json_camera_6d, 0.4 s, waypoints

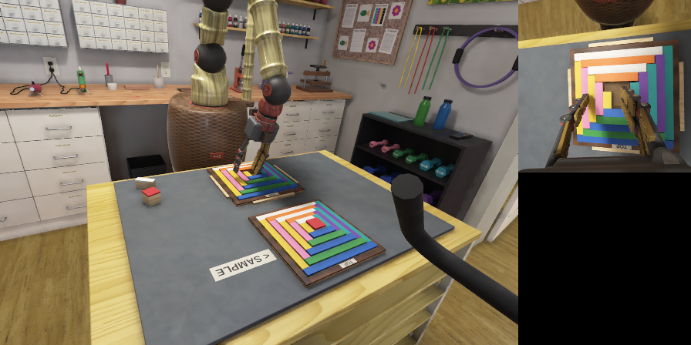R -41 -19 925, -33 77 55, 84 -3 55, 65. Base. Camera 1322, 9 -89 -44
{"arm": {"position": [-0.041, -0.019, 0.925], "rotation": [-0.435, -0.638, 0.635, 0.837, -0.027, 0.547], "gripper": 0.065}, "base": [0.000, 0.000, 0.000]}

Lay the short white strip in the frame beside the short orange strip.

{"arm": {"position": [-0.112, -0.036, 0.895], "rotation": [-0.632, -0.547, 0.549, 0.715, -0.140, 0.685], "gripper": 0.065}, "base": [0.000, 0.000, 0.000]}
